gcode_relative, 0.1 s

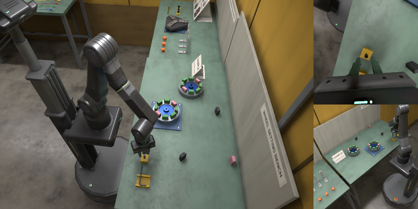R 376 -210 937, -1 0 -100, 87 49 -1, 32. Base. Camera 508 -704 1949, -8 63 -77, 99 13 0

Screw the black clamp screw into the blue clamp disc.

G91 G1 X0.3 Y0.4 Z-6.2 A0.0 B-0.2 C0.0 S32.0
